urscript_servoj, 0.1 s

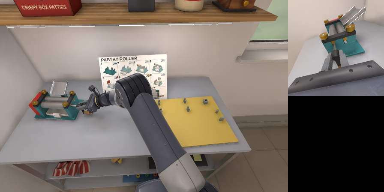R joints -31 68 62 95 48 -125, 565 498 87, 9 92 -38, 100 -10 0, 23. Torso joints 551. Base. Head -3 46. Camera 22 151 718, 69 -3 -72, -5 -100 0
servoj([-0.5416, 1.1863, 1.0837, 1.6637, 0.8440, -2.1805])
rq_move(202)
set_torso([0.551])
set_base([0.000, 0.000, 0.0000])
set_head([-0.0471, 0.8032])

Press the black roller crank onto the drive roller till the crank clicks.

servoj([-0.5512, 1.1943, 1.0620, 1.6594, 0.8358, -2.1707])
rq_move(254)
